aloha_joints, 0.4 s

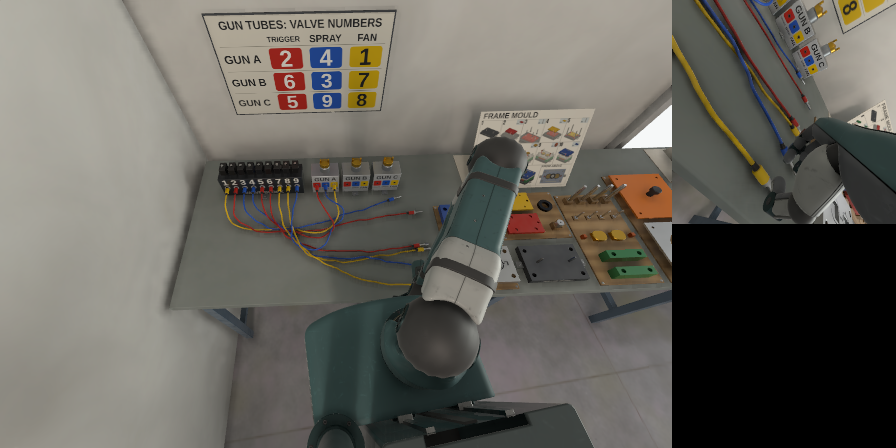R joints 37 77 139 -77 -31, 285 -177 28, -8 -34 -94, 98 -22 0, 12, tips 17 28 107, 17 66 108, 6 43 74. Torso joints 832. Base. Head -10 59. Camera 7 161 948, 51 -9 -86, -17 -98 0
[0.650, 1.336, 2.434, -1.349, -0.550, 0.12, 0.017, 0.028, 0.107, 0.017, 0.066, 0.108, 0.006, 0.043, 0.074, 0.832, 0.000, 0.000, 0.000, -0.174, 1.030]

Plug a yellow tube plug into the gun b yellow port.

[0.647, 1.450, 2.366, -1.395, -0.547, 0.12, 0.017, 0.028, 0.107, 0.017, 0.066, 0.108, 0.006, 0.043, 0.073, 0.832, 0.000, 0.000, 0.000, -0.174, 1.030]
